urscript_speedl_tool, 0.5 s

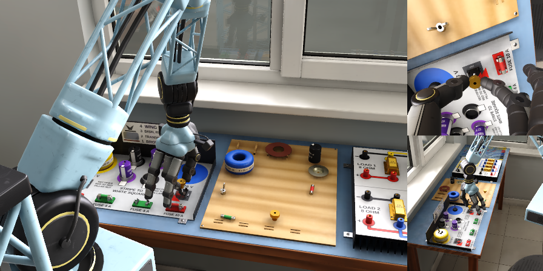R -95 788 1065, -3 100 -4, -60 -4 -80, 17, tips 0 -22 175, 30 94 176, 0 19 177, -30 98 175. Base. Camera 841, -2 52 85, 100 4 0

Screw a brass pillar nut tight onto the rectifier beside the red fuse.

speedl(in_tool([0.000, 0.000, 0.024, 0.01, 0.00, 0.00]), a=5)
rq_move(251)
set_thumb([0.000, 0.000, 0.000])
set_index([0.000, 0.000, 0.000])
set_middle([0.000, 0.000, 0.000])
set_ring([0.000, 0.000, 0.000])
set_base([0.000, 0.000, 0.000])
